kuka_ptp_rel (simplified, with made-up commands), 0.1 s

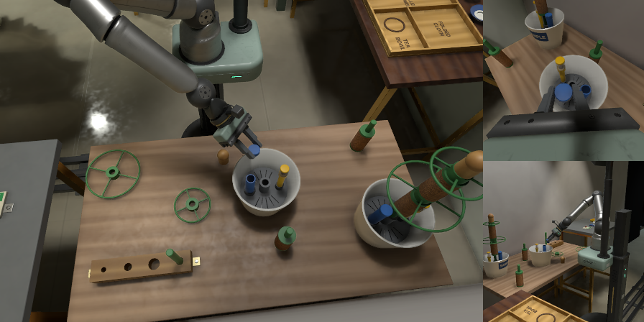R joints 59 54 71 138 38 -11 75, 477 136 223, 44 60 -66, 80 -60 0, 33. Torso joints 593. Camera 891 48 980, -45 6 -89, 10 99 1

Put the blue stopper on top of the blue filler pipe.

PTP_REL {A1 -1.43, A2 1.20, A3 -0.70, A4 -1.26, A5 -0.91, A6 -3.10, A7 2.72}
GRIP(23.1)
